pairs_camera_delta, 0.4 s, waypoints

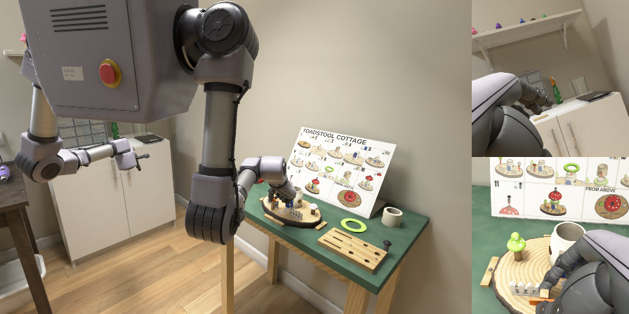R 143 157 946, -31 69 65, 89 -3 45, 1, tips 15 35 125, 21 57 125, 5 45 63, -12 43 56, -28 40 51. L -502 11 1253, -6 43 90, 49 80 -35, 96, tips 15 12 123, 26 -105 124, 5 -106 125, -16 -106 122, -40 -102 103. Base. Camera 528, 1 -95 -33

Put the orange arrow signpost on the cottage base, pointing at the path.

R: position x=+0 y=+3 z=+1 grip=-1 thumb thumb_x=+3 thumb_y=+11 thumb_z=-3 index index_x=-1 index_y=-10 index_z=-4 middle middle_x=+0 middle_y=+0 middle_z=+0 ring ring_x=+0 ring_y=+0 ring_z=+0 little little_x=+0 little_y=+0 little_z=+0 | L: position x=+0 y=+0 z=+0 | base forward=+0 left=+0 turn_left=+0.0
